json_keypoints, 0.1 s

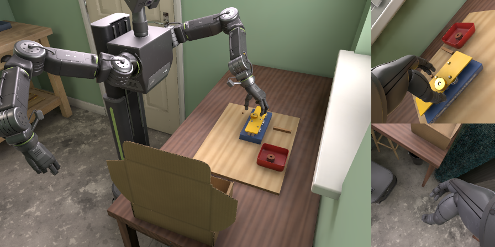R 72 -620 148, -48 23 -85, 86 -7 -50, 43, tips 13 11 104, 20 67 105, 5 67 105, -8 34 56, -18 33 50. L 578 11 102, 0 0 -100, -98 21 0, 58, tips 13 -4 105, 20 -75 105, 5 -75 105, -8 -34 55, -18 -33 49. Base. Camera 771 -989 770, -37 71 -60, 90 44 -3
{"right": {"points": [129.7, -647.8, 249.9, 45.2, -617.8, 164.0, 99.7, -622.5, 132.1], "thumb": [12.7, 11.3, 104.4], "index": [19.7, 67.3, 105.3], "middle": [5.3, 67.2, 104.8], "ring": [-8.0, 33.7, 55.5], "little": [-18.1, 32.7, 50.4]}, "left": {"points": [577.5, 11.8, 222.3, 539.7, 19.5, 102.3, 615.6, 3.4, 102.4], "thumb": [13.1, -4.4, 104.7], "index": [20.0, -74.7, 105.2], "middle": [5.1, -74.6, 105.0], "ring": [-8.0, -33.8, 54.8], "little": [-18.2, -32.7, 49.4]}, "base": [0.0, 0.0, 0.000]}

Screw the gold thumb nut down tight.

{"right": {"points": [129.3, -647.8, 249.9, 44.7, -617.8, 164.1, 99.5, -622.5, 132.1], "thumb": [12.8, 11.0, 104.4], "index": [19.7, 68.4, 105.3], "middle": [5.3, 67.4, 104.8], "ring": [-8.0, 33.7, 55.6], "little": [-18.0, 32.7, 50.5]}, "left": {"points": [553.1, 10.1, 276.7, 509.1, 19.2, 156.7, 596.9, 0.5, 156.7], "thumb": [12.6, 2.2, 104.5], "index": [19.9, -80.7, 105.1], "middle": [5.3, -80.7, 104.9], "ring": [-8.0, -34.0, 54.6], "little": [-18.2, -32.7, 49.8]}, "base": [0.0, 0.1, 0.000]}
